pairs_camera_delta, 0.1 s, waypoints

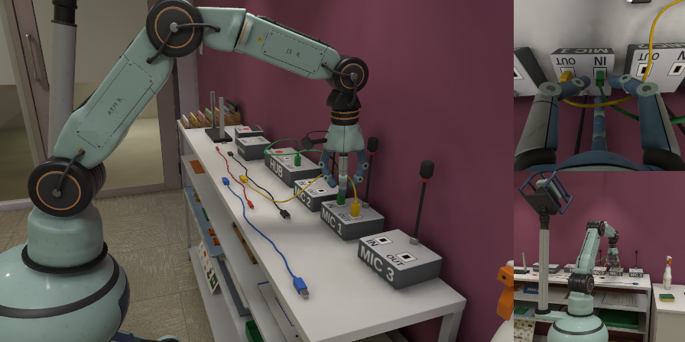R 199 32 847, 6 93 37, 22 -37 90, 32, tips 0 -24 147, 21 12 146, -21 12 146. Base. Camera 424, 0 -94 -35

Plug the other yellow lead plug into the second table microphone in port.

position x=+0 y=-3 z=-1 grip=-1 thumb thumb_x=+0 thumb_y=+0 thumb_z=+0 index index_x=+1 index_y=+0 index_z=+0 middle middle_x=+0 middle_y=+0 middle_z=+0 | base forward=+0 left=+0 turn_left=+0.0
